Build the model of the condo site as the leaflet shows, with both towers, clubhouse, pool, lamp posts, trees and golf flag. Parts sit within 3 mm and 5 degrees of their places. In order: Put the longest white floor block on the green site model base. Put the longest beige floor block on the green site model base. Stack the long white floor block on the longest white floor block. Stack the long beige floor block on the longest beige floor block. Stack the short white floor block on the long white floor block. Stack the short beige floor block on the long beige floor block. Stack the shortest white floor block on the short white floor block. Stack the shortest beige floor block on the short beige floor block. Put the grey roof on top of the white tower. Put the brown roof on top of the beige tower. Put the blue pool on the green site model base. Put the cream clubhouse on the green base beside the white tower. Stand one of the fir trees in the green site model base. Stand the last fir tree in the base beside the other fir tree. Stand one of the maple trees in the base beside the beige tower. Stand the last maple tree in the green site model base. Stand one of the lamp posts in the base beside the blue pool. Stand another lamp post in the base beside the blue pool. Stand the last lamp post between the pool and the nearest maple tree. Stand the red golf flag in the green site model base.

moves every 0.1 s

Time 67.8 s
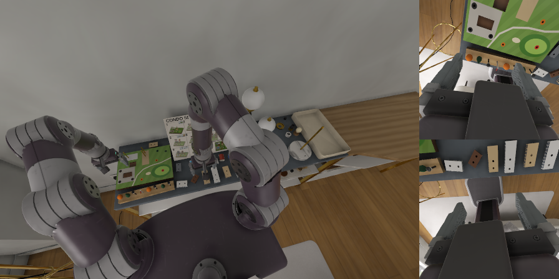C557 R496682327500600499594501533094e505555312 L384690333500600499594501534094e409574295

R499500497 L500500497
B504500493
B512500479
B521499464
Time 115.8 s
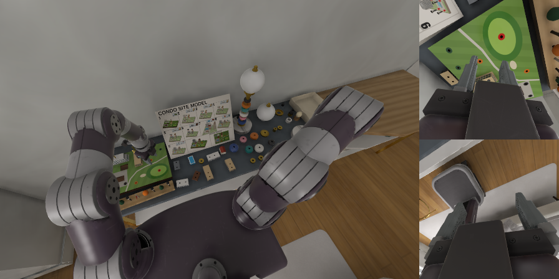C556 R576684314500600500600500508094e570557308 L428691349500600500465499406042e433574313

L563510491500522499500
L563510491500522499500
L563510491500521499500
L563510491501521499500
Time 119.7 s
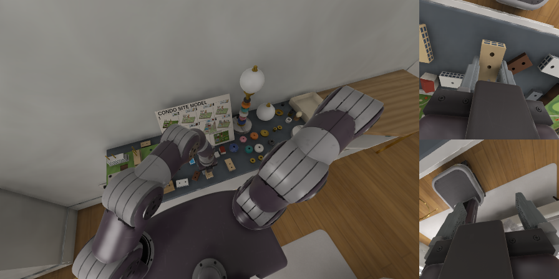C556 R576684314500600500600500508094e569557308 L497705340500600501408501461035e481586310

L463481507499468500500
L455487509499462500500
L453490509499460500500
L453491509500460501500
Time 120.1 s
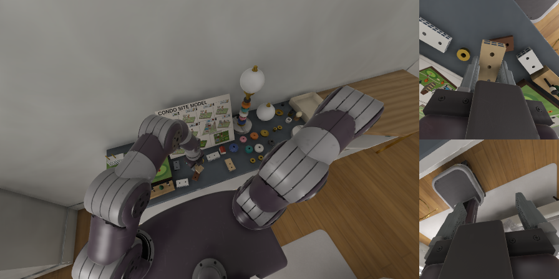C556 R576684314500600500600500508094e570557308 L480699344501600500440501420035e469580313

L454492509500460501500
L454492509500460501500
L453492509500461500500
L453491509500460500500
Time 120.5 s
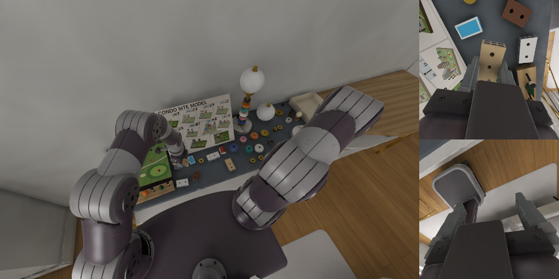C556 R576684314500600500600500508094e570557309 L460695348500600500495500400035e456577315

L453491509500460501500
L454491510500460501500
L454492509500460500500
L453492509500460500500
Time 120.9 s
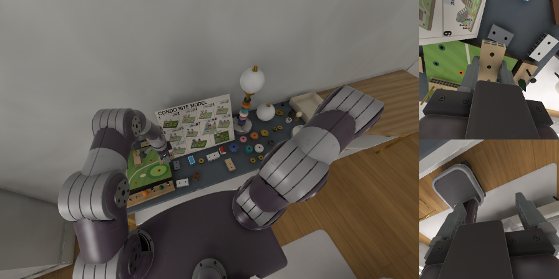C556 R576684314500600500600500508094e570557309 L441692352500600500553500415035e443575315

L453491509500461500500
L454491509500461500500
L454492509500460501500
L454492509500460501500
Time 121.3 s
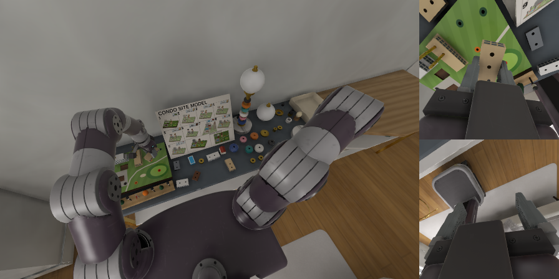C556 R576684314500600500600500508094e570557309 L421688356500600499591500460035e432576315

L454492509500461500500
L455492508500461500500
L457493508501463500500
L467495506501472501500
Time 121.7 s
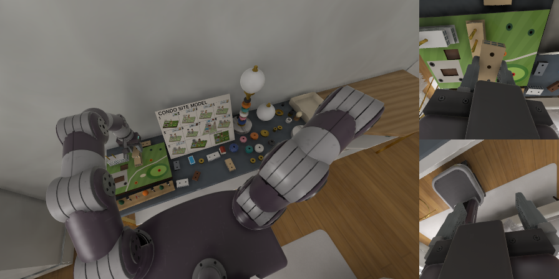C556 R576684314500600500600500508094e570557309 L402686360501600500599499517035e421580314

L478498503500481501500
L489499501500490500500
hold
hold
